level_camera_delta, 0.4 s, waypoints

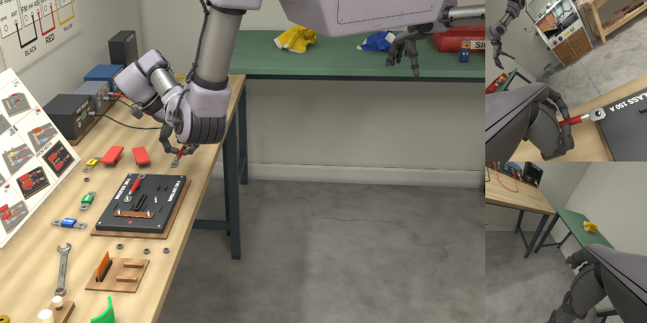R 466 537 1641, 0 100 0, -42 0 91, 96, tips 15 -12 123, 26 105 124, 5 106 125, -16 106 122, -40 102 103. L -175 646 1306, -1 100 1, -100 -1 -8, 0, tips 15 -35 108, 22 -56 110, 5 -44 64, -12 -42 58, -27 -39 53. Base. Camera 704, -1 46 89, 100 3 0

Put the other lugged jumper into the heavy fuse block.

R500500500500500500500 L471499400500491499501t501496499i500504497m500500500r500500500l500500500 B500500500
